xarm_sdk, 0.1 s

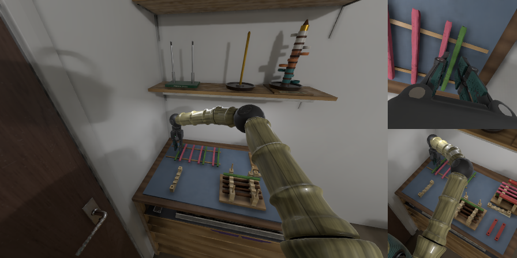R 918 24 78, 0 0 -100, 31 95 -1, 22. Base. Camera 140 -10 693, 86 -9 -51, -11 -99 0
arm.set_servo_cartesian([917.8, 24.0, 78.1, -179.7, -0.1, 162.2])
arm.set_gripper_position(170)
base.move(0.0, 0.0, 0.0)

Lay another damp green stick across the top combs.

arm.set_servo_cartesian([917.8, 23.4, 75.1, -179.8, 0.0, 162.3])
